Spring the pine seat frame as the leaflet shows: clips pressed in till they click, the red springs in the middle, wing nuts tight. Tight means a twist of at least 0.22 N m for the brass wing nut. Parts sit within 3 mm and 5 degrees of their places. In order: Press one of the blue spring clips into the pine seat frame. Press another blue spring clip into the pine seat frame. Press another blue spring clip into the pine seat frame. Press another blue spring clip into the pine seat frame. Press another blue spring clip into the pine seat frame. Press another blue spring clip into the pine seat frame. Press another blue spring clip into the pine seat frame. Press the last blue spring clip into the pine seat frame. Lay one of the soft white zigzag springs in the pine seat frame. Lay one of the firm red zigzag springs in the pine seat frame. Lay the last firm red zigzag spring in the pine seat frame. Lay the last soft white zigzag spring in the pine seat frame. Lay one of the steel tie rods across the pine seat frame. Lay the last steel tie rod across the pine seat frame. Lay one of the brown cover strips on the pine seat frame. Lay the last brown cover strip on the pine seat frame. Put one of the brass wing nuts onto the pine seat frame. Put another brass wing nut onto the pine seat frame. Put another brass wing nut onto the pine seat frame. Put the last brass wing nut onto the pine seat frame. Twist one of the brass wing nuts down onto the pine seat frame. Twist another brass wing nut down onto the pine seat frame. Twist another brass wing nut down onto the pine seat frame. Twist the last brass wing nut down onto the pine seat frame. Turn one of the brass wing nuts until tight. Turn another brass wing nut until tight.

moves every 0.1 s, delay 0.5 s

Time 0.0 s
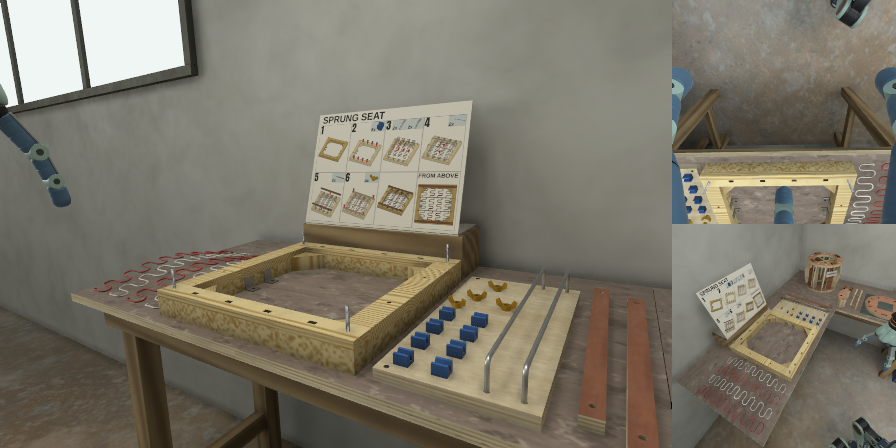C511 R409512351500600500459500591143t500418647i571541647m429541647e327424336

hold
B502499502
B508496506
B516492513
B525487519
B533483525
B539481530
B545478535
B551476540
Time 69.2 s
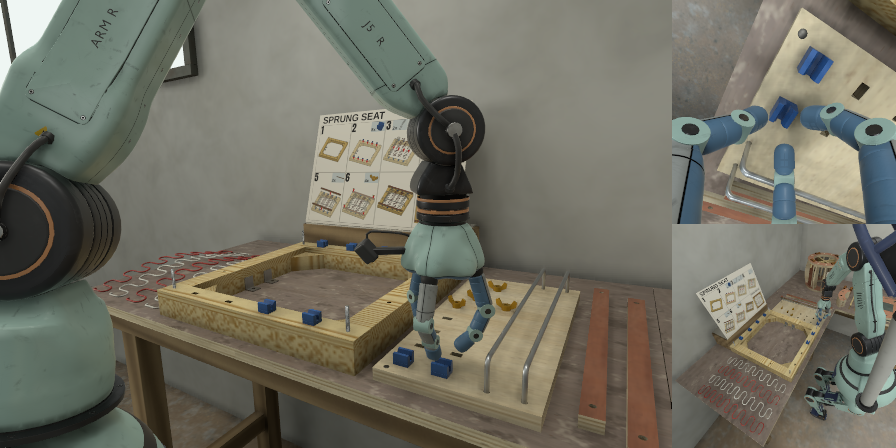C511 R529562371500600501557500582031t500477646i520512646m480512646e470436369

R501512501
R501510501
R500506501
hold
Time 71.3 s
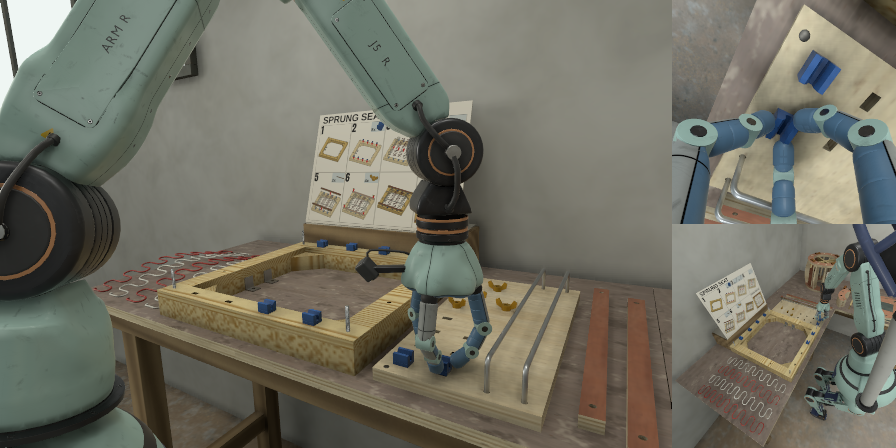C511 R529564371500600500557500582019t500483645i516508645m484509645e470436369

R455497529
R454500530
R453500530
R452501530
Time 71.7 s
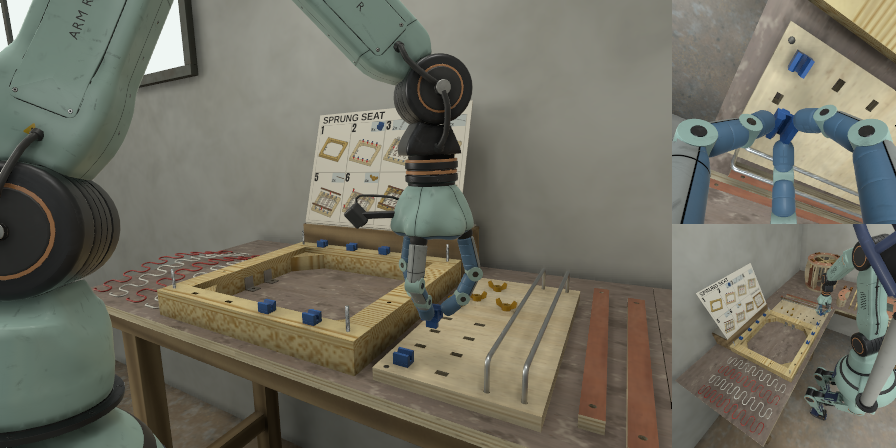C511 R522548375500600500557500582019t500484645i516508645m484509645e453429368

R453501530i483493491m517492491
R453501530
R453500530501500501500
R452500531
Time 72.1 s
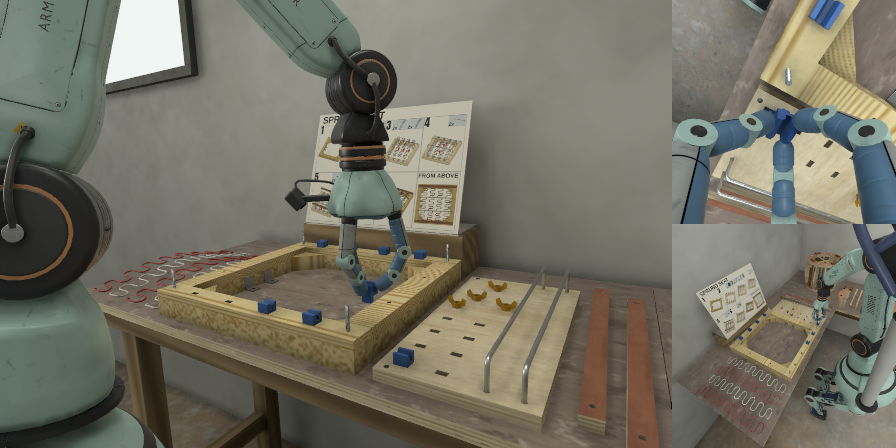C511 R502546388501600499557500582019t500484645i516508645m484509645e439426366

R453501530
R453502531
R454503530
R461510525
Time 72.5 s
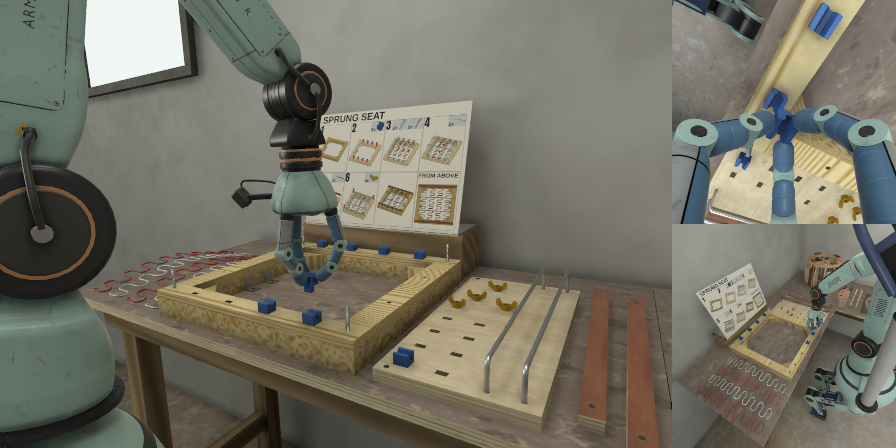C511 R482546401501600499557500582019t500484645i516509645m484509645e433424360

R470518519
R483521511
R494520504
R499512501
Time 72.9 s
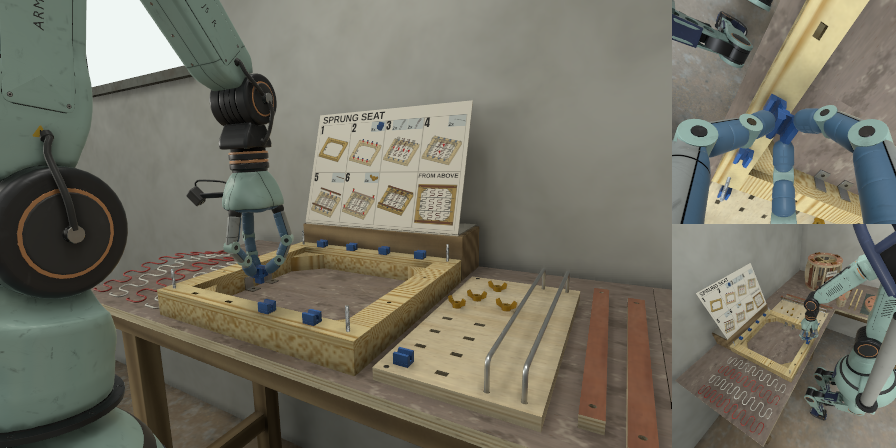C511 R462547415501600499557500582019t500484645i516509645m484509645e435424358

R500504500m518493491
hold
hold
R500502500501502500500
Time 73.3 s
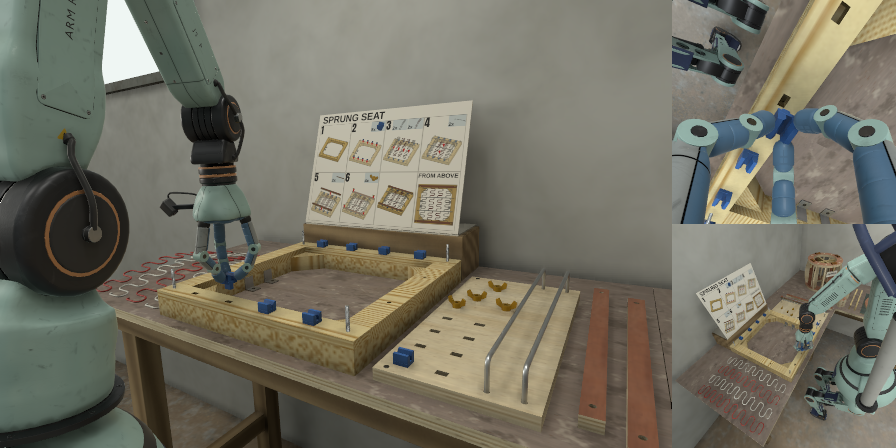C511 R451554421501600499557500582019t500484645i516509645m484509645e438426367

R499503500501503499500
R499503500
R500503500
R500504500
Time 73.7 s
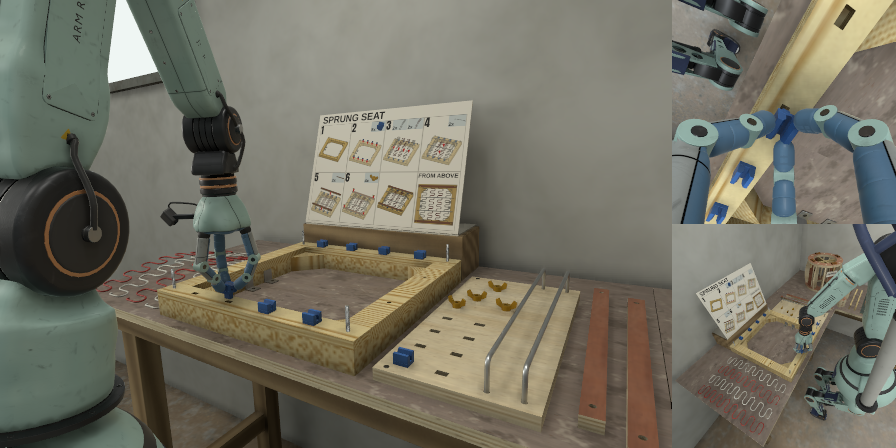C511 R451556421500600500557500582019t500484645i516509645m484509645e438426368

R500504500
Ri482493491
hold
hold
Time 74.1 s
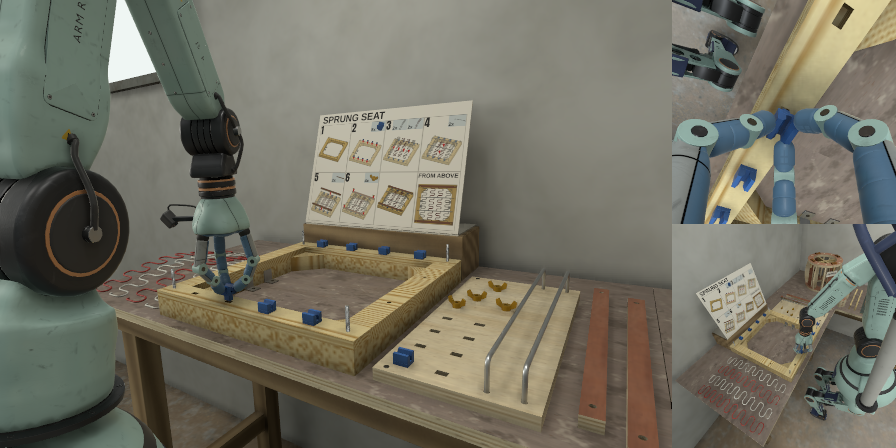C511 R451557421501600500559499581019t500484645i516509645m484509645e439426369

R500503500t500517491i474488483m526488483
R500506500t500522487i469485477m531485477
R500507500i468485476m532484476
R500506500
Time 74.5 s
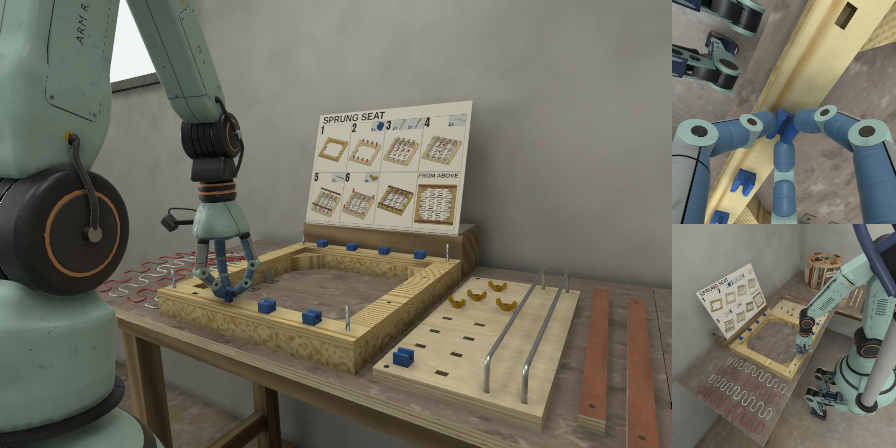C511 R451558421501600500559499581019t500484645i516509645m484509645e439426369

R500506500
R499509500m532485477
R500510500
R500510500i471485479m530484478
R500510501
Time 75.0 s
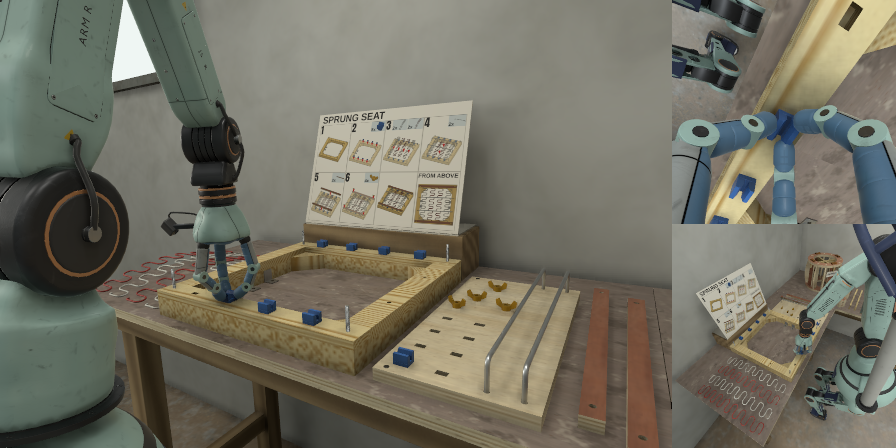C511 R451560421501600500559499581017t500486644i515508644m485509645e439427371

hold
hold
R501507502t500508496i484493492m516493492
R502506502t500501500i499500500m501500500
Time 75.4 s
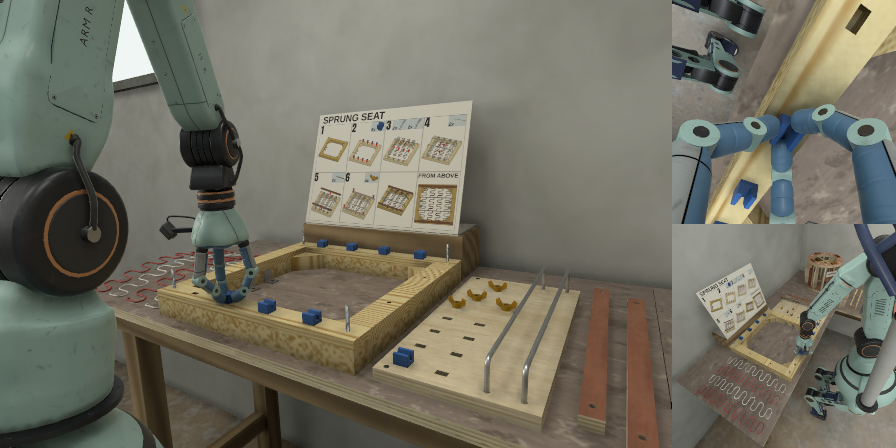C511 R450561420501600501559499581014t500489642i515506643m485507644e440427372

R501505503t500498500i502501500m498501500
R501503502t500497500i503503500m497502500
R501501501t500497500m497503501
R501498501i502503501m498503501
R500496501t500499500i502503501m498503501
R500495501
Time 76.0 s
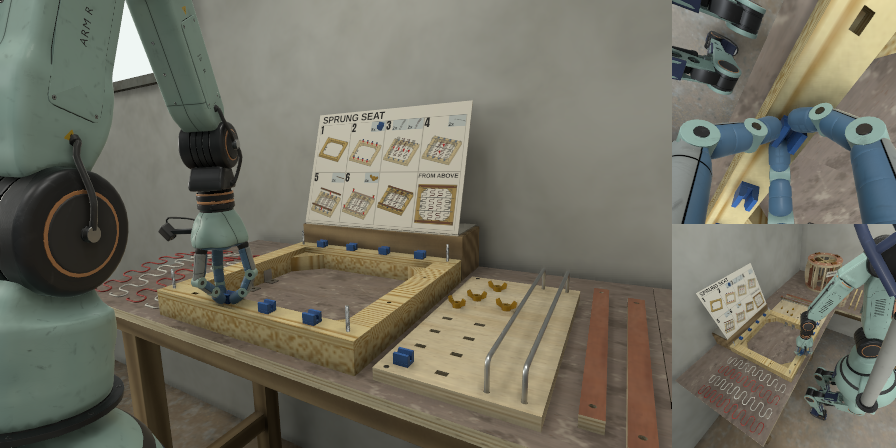C511 R450562420501600501559499581014t500488642i516503643m484504643e440427372

R500496500i501500500
hold
Ri500499500
hold
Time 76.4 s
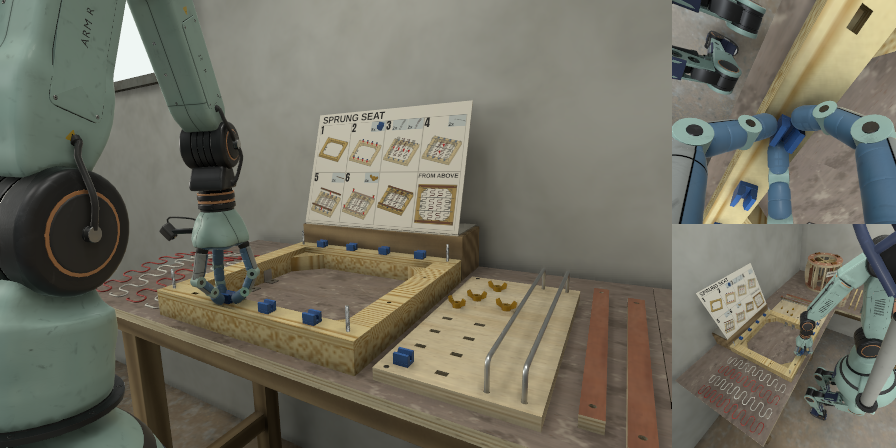C511 R450561421501600500559499581021t500485642i518506643m481506644e439427372

R500499500
R500490500
R502480499t500498501i500502501m500501501
R513476491t500494503i502504502m498503502
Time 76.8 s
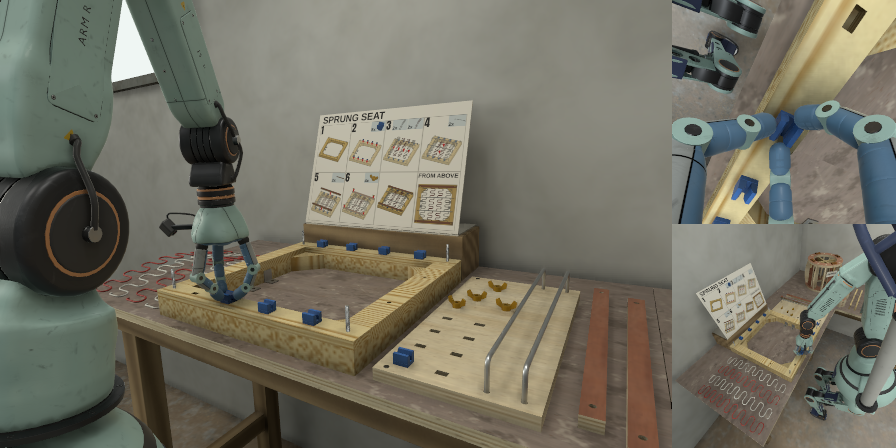C511 R450560421501600500559499581022t500485642i519506643m481507644e439427371

R526479483t500492504i503505502m497504502
R536488478t500492503i503505502m497504502
R542496474t500496502i501503501m500503501
R545500472t500503499i494498498m507498498
R545501472499499500500t500501501i499500501m502500501
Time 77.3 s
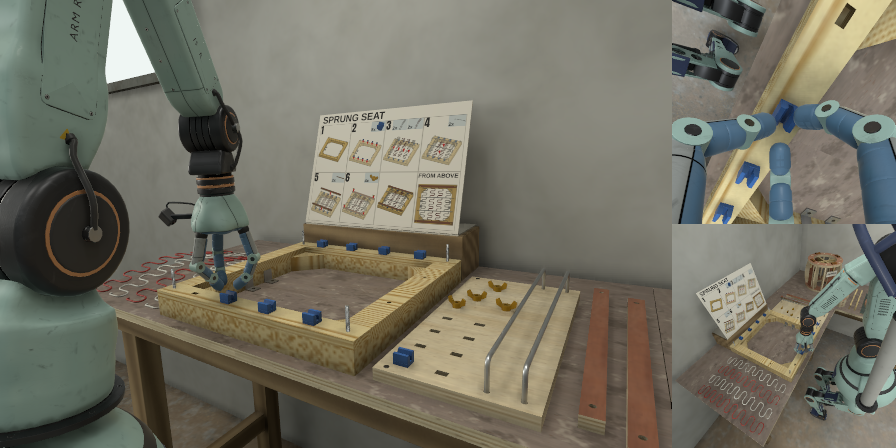C511 R453553419501600501559499581024t500483643i519508644m480508645e437425363

R545501472t500507498i490495496m510495496
R545500472t500498501i502501501m499501501
R546500471t500498501i502501501m497501501
R545501471
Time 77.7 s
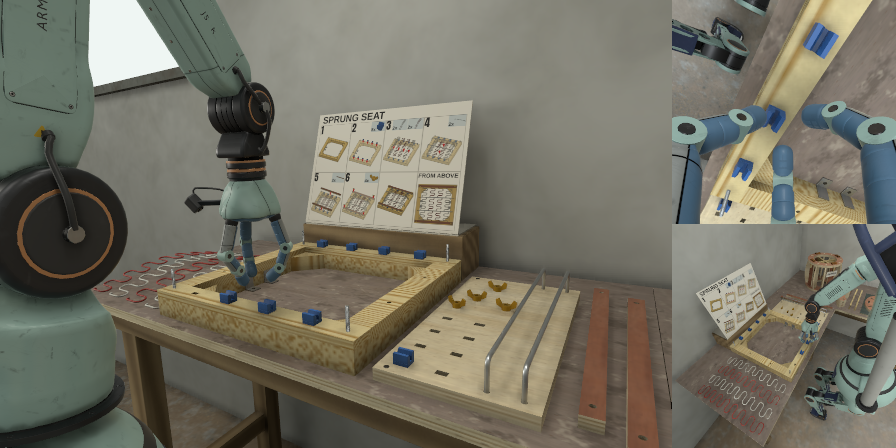C511 R470549408500600501559499581032t500476646i521512646m479512646e434424359

R544501472
R545501472m499501500
R545504472
R542509474499499499500
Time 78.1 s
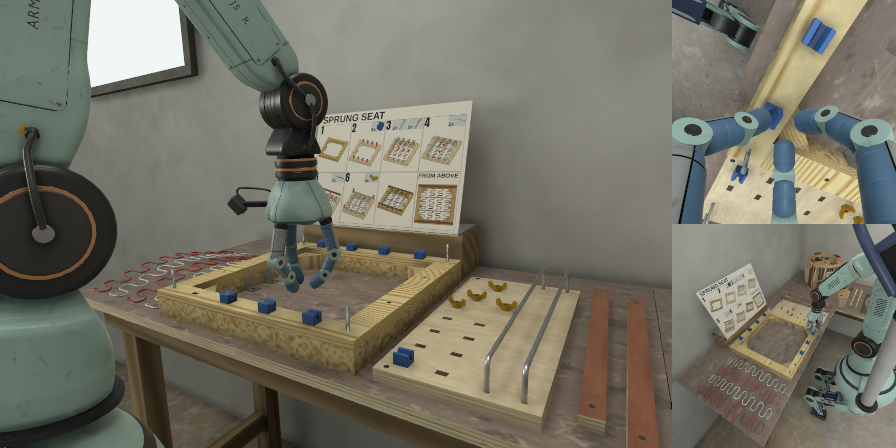C511 R490549396499600502558499581026t500478646i518510645m483510645e437425364

R530519481
R516528490
R507528496
R502521498499500499500
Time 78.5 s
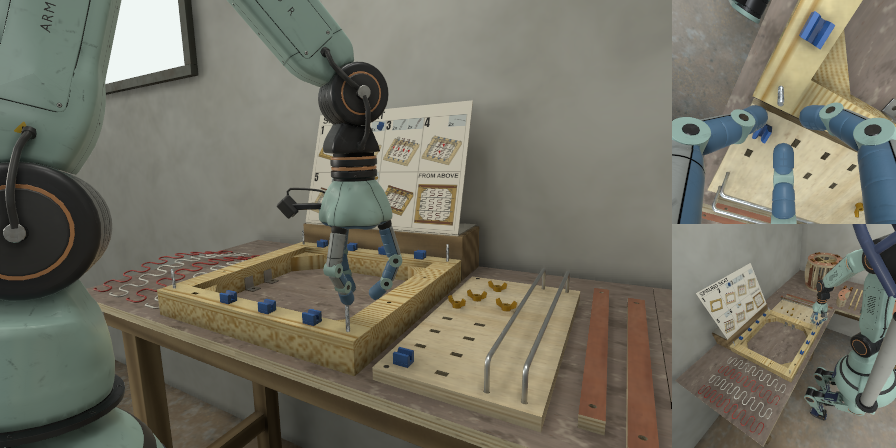C511 R509550384499600501558499581031t500477647i520511646m480511646e448428368

R500511500
hold
hold
hold
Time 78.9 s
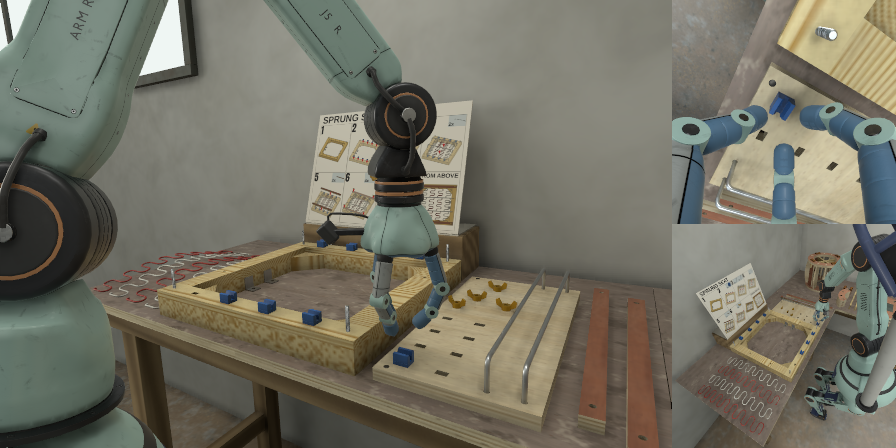C511 R518560378500600501557500582031t500477647i520511646m480512646e461432370

R501506500
R501511501
R501512501
R501510501500499501500
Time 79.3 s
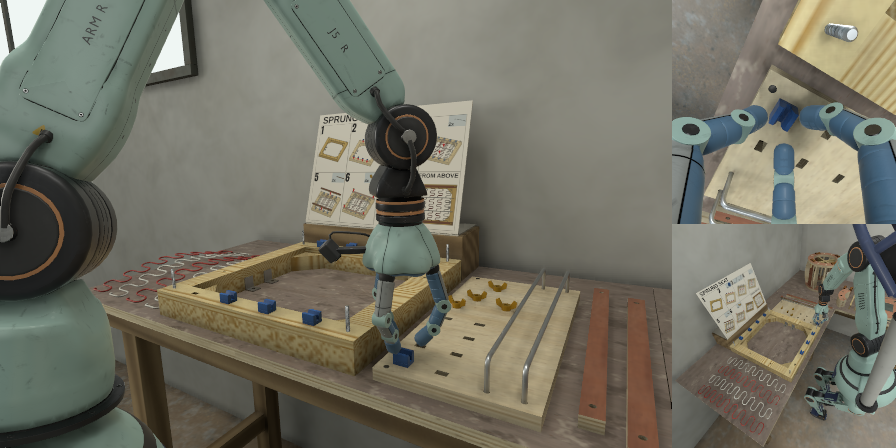C511 R518562378500600500557500582031t500477647i520511646m480512646e462433371

R501505500
R500502500500500500500
hold
Rt500505500i496498500m504498500
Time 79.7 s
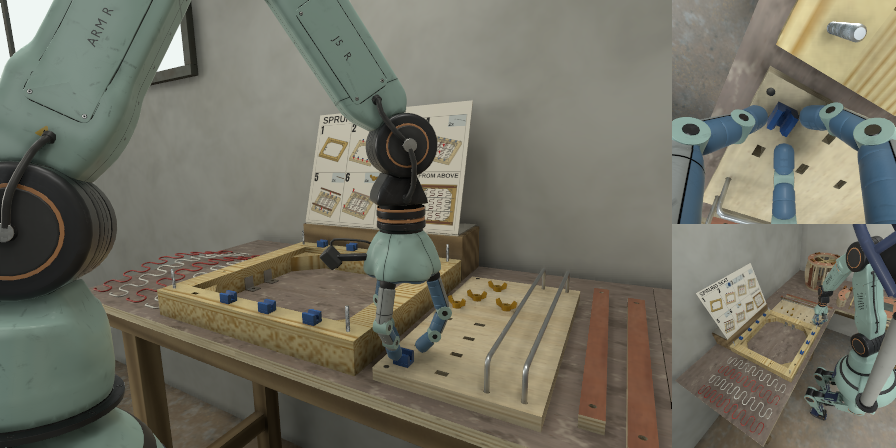C511 R518566378500600500557500582031t500477647i520511646m480512646e465435372

hold
Rt500505500i496498500m504498500
Rt500502499i498499499m502499499
Rt500507497i491495496m508495496
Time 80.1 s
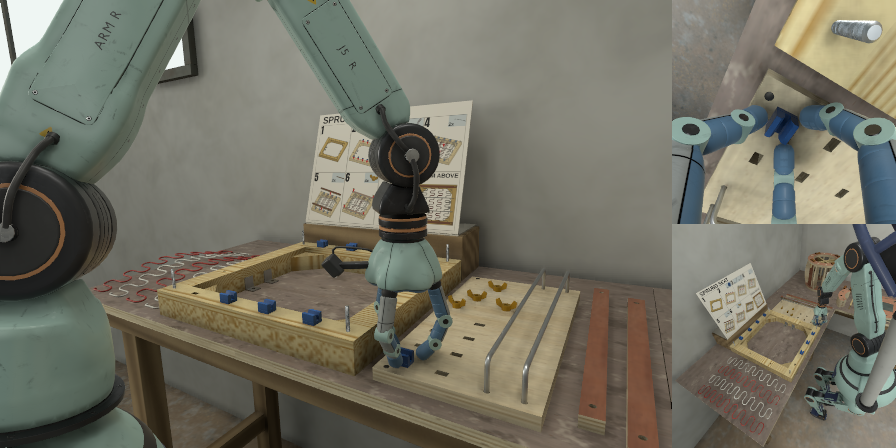C511 R518568379500600500557500582031t500477647i520511646m480512646e467435372

Rt500512494i485491491m515491491
Rt500514493i482490490m518489490
Rm518490490
hold
Rm517492491
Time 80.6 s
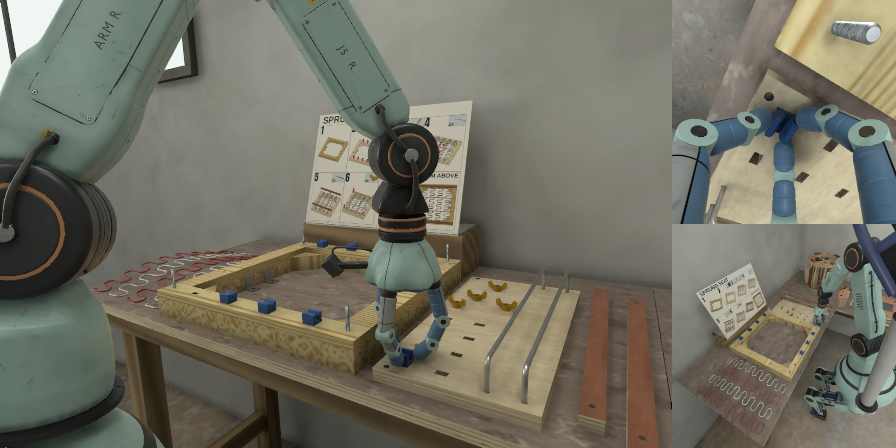C511 R518568379500600500557500582023t500481647i517510646m483510646e467435372

hold
R500498500
R500489500
R500477500
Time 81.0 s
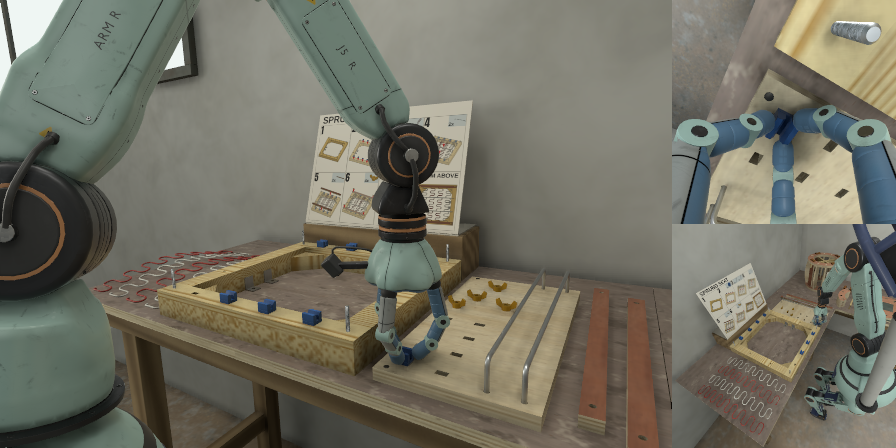C511 R518568379500600500557500582019t500483645i516508645m484508645e467435372

R498465501
R493458504
R480464513
R466476522
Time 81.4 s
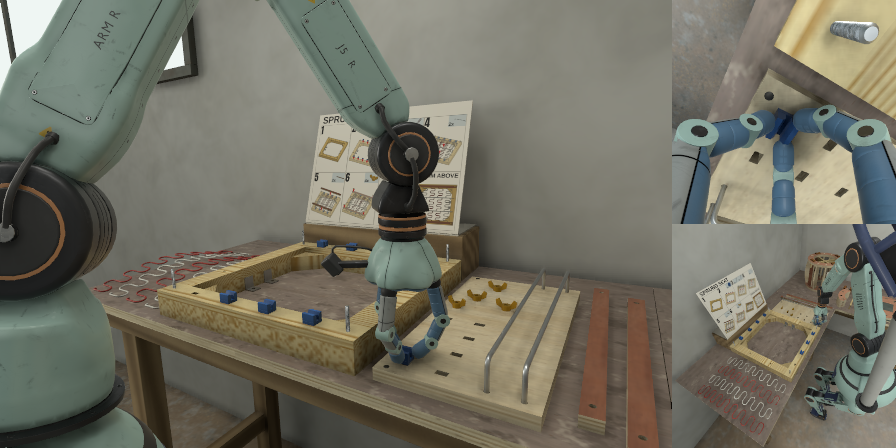C511 R518566379500600500557500582019t500484645i516508645m484509645e465435372

R458488527
R455497528
R454500529i482492491m518492491
R454500530
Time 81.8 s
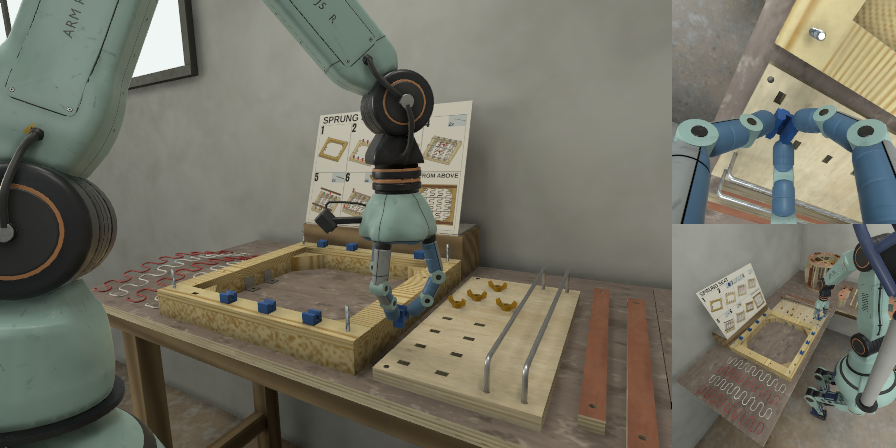C511 R514549381500600500557500582019t500484645i516508645m484509645e451429369

R453501530
R454501530
R453501530
R453501530
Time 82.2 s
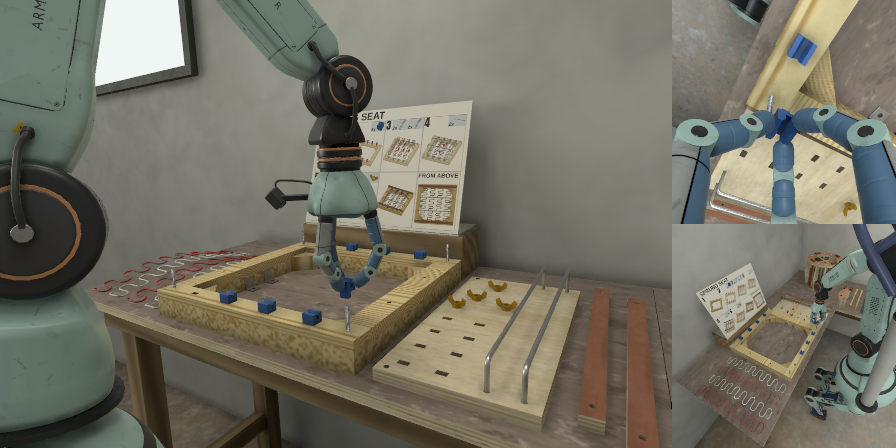C511 R495546393500600499557500582019t500484645i516508645m484509645e437425365

R454501530
R454500530
R454500530
R453501530t500511495i481493490m518492490
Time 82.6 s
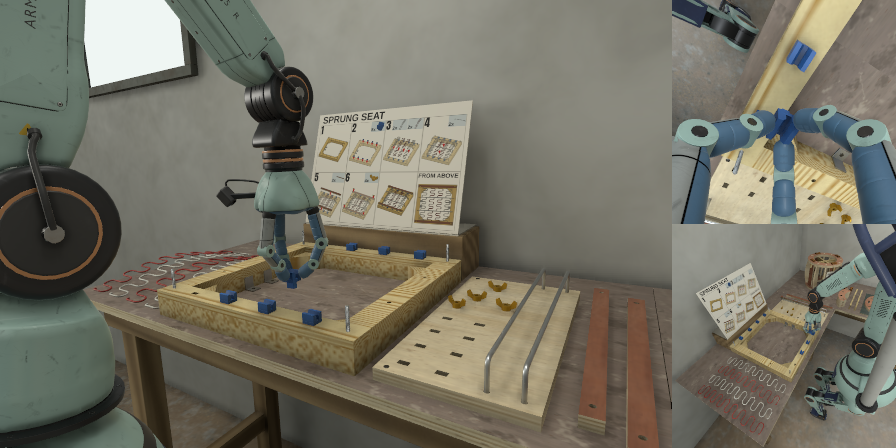C511 R475546407501600499557500582019t500484645i516508646m484509646e433424359

R453502530
R455504529
R462511524
R471518519
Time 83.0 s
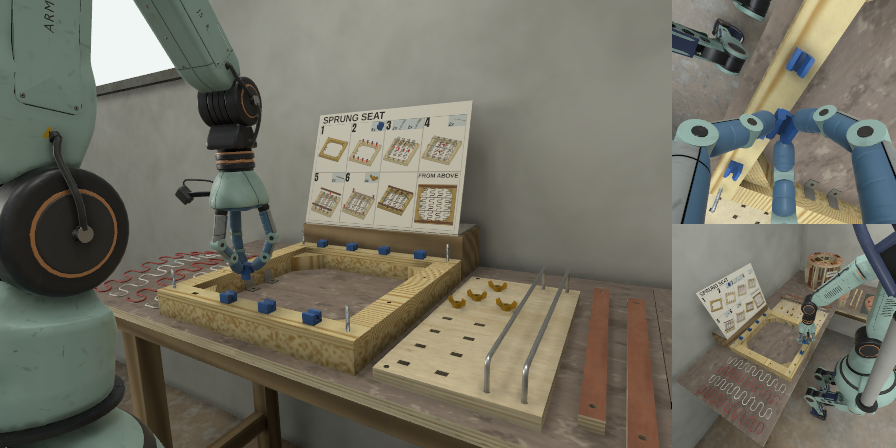C511 R455546420501600499557500582019t500484645i516508646m484509646e436424359

R484521510
R495519504
R499512500
hold
